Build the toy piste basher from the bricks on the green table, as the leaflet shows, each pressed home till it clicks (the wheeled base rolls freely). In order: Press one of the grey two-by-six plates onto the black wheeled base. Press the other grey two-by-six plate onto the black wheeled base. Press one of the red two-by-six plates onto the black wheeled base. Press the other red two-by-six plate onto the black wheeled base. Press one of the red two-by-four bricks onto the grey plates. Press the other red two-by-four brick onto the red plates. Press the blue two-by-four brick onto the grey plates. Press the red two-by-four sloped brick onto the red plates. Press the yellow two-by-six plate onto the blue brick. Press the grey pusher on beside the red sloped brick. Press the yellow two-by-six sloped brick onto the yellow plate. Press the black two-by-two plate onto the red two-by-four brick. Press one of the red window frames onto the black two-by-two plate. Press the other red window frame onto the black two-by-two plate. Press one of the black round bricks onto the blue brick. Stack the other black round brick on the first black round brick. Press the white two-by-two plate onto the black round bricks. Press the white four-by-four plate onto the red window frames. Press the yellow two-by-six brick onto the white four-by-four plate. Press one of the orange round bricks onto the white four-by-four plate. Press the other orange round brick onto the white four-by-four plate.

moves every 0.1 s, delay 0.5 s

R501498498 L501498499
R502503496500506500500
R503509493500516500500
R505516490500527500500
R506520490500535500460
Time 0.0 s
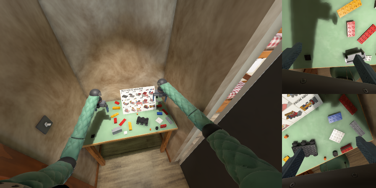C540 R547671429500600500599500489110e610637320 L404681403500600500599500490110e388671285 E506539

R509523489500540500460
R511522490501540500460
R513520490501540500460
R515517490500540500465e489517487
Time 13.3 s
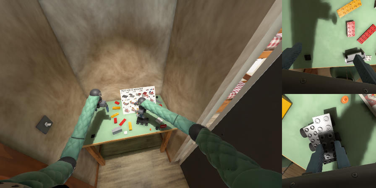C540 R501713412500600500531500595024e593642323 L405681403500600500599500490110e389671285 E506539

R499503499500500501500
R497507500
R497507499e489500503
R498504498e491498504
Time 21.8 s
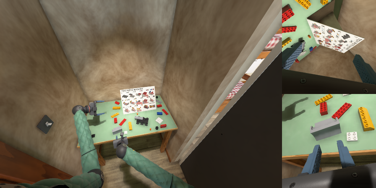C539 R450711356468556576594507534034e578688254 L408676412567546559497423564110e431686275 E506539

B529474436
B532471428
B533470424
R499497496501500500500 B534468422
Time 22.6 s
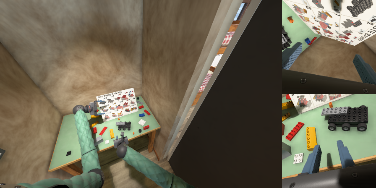C539 R451711356468556576594507534034e582687252 L408676412567546558497423564110e435686278 E506539

B518484460
B513489472
B506495487
hold
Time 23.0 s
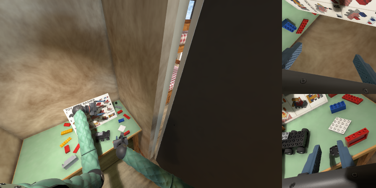C539 R450711356468556577594507534034e580688252 L408676411567546559497423564110e434686277 E506539

hold
hold
hold
hold
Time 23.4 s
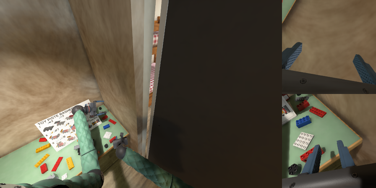C540 R449711355468556577594507534034e577688252 L407676411567546559497423564110e430686273 E506539

hold
hold
hold
E501500
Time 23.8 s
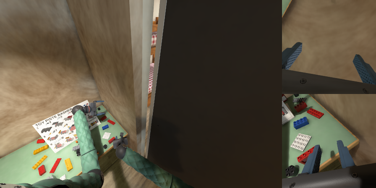C539 R450711356468556577594506534034e578688254 L407676412567545559497423564110e432686275 E506539

L501498499 E516505
E541513
E566522
E574524
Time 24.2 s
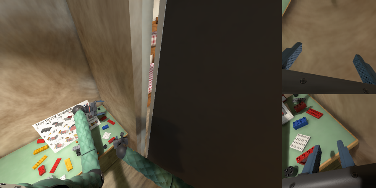C539 R450711356468556577594507534034e578688253 L408676412567546559497423564110e431686274 E506539

E558519
hold
hold
hold
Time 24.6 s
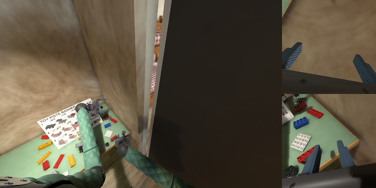C541 R462711360475556579596507526034e580687247 L424675419572546553502423564110e436686281 E511540

hold
hold
hold
R503508489506499500500 L500495500493497502500
